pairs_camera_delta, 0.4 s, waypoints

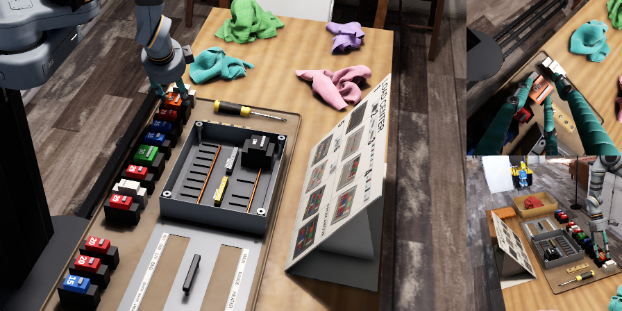R -154 -164 1602, 8 38 92, 21 -91 36, 52. Base. Camera 1837, 3 -76 -65

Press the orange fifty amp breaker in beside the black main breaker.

position x=+1 y=-9 z=-8 grip=-40
